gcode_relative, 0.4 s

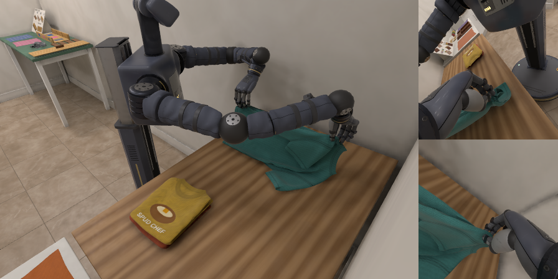R 730 -187 958, 1 1 -100, 61 79 1, 0, tips 18 45 121, 23 60 126, 5 59 125, -12 54 122, -28 55 109. L 399 70 958, 0 0 -100, 62 79 0, 0, tips 14 -53 119, 25 -56 125, 4 -60 126, -13 -53 122, -28 -53 109. Base. Camera 394 -962 1509, -12 80 -59, 99 12 -5

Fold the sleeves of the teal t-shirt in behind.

T1 G91 G1 X10.1 Y14.9 Z-0.6 A2.6 B-1.8 C0.0 S0.0
T2 G91 G1 X10.8 Y15.7 Z-0.3
